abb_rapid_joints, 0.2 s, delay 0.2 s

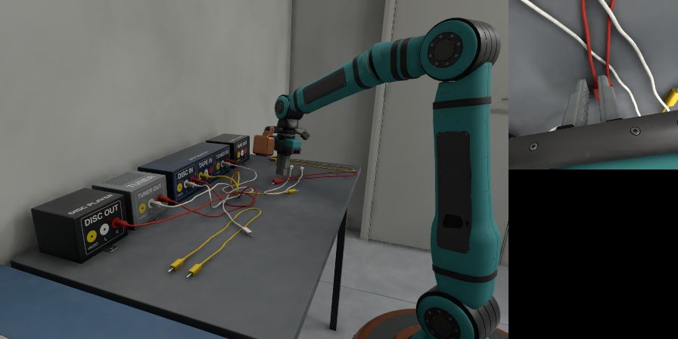R joints 40 5 108 9 68 -100, 553 -375 834, 8 11 -99, -83 55 0, 14. Camera 361 769 1198, 24 -93 -29, -97 -25 1
MoveAbsJ [40.2,4.8,108.0,8.6,68.1,-100.1], vmax, fine, tool0;
g_MoveTo 13.7;

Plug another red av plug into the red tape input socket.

MoveAbsJ [40.2,5.0,108.3,8.6,67.6,-100.2], vmax, fine, tool0;
